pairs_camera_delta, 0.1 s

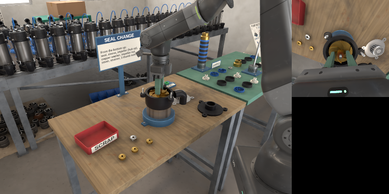R 56 -33 860, 1 87 49, 32 -46 83, 36. Camera 534, -1 -87 -49

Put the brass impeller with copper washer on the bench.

position x=+0 y=+0 z=+0 rotation rx=+0.0 ry=+0.0 rz=+0.0 grip=-36
